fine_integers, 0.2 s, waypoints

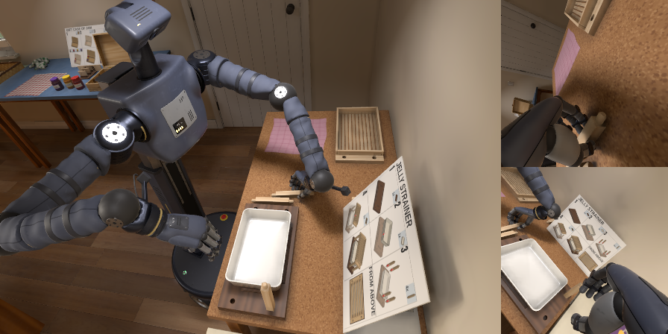R 441 -350 310, 0 1 -100, 82 57 1, 34, tips 15 22 124, 21 72 125, 4 71 125, -12 72 122, -28 74 109. L 480 110 18, -44 -18 -88, 37 -93 0, 17, tips 16 -32 124, 21 -64 125, 4 -64 125, -13 -59 122, -27 -61 109. Base. Camera 822 -583 917, -45 57 -68, 86 49 -16
44077,-35015,30968,14644,27789,94,3429,1521,2203,12439,2068,7152,12530,396,7113,12533,-1227,7184,12161,-2780,7366,10943,47965,10972,1800,29047,5584,-7297,1692,1565,-3191,12401,2140,-6381,12511,428,-6386,12468,-1302,-5891,12156,-2747,-6096,10943,0,0,0

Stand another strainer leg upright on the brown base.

44078,-35019,30969,14645,27791,87,3435,1505,2196,12439,2066,7169,12533,398,7118,12530,-1225,7189,12158,-2777,7384,10943,47967,10971,1804,29047,5588,-7291,192,1710,-5145,11718,2094,-5281,12140,438,-5931,12298,-1268,-5570,12013,-2742,-6133,10945,0,1,-1
